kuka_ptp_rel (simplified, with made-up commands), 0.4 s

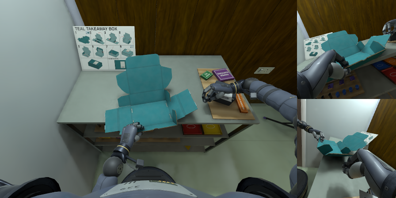R joints 60 52 -86 47 -21 82 89, 519 -322 881, -22 54 -81, 37 81 44, 0, tips 14 40 124, 21 49 125, 4 49 125, -12 51 122, -28 53 109. L joints -38 -1 -18 123 14 -14 -3, 360 33 840, 48 -45 -75, -85 -3 -53, 0, tips 16 -40 124, 20 -52 125, 6 -52 125, -13 -51 121, -27 -49 109. Torso joints 735. Base. Head 0 54. Camera 122 -1 1437, 59 0 -81, 0 -100 0

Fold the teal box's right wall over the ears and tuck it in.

R: PTP_REL {A1 1.58, A2 -0.16, A3 0.61, A4 3.01, A5 -0.66, A6 0.54, A7 -1.19}
L: PTP_REL {A1 4.51, A2 3.95, A3 0.89, A4 2.14, A5 0.79, A6 -12.54, A7 7.44}
SET_torso({t1 1.0})
